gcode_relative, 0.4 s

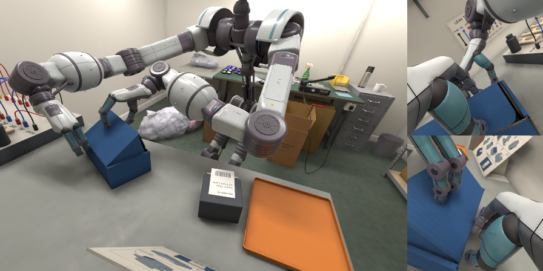R 832 -67 83, -20 0 -98, 0 100 0, 32, tips 21 32 153, 30 84 154, 6 84 154. L 702 -50 143, 38 0 -93, -93 -2 -38, 56, tips 21 -20 153, 30 -96 154, 6 -96 154. Base. Camera 918 604 491, -62 -59 -51, -72 69 9

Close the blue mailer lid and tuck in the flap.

T1 G91 G1 X0.0 Y0.0 Z0.0 A0.0 B0.0 C0.0 S32.6
T1 M100 (index) -0.3 1.0 1.0
T2 G91 G1 X-3.2 Y0.1 Z-4.9 A0.1 B-0.8 C0.0 S42.7
T2 M100 (thumb) 0.2 -5.7 -0.6
T2 M100 (index) -1.0 2.4 -0.8
T2 M100 (middle) 0.0 1.5 -1.1
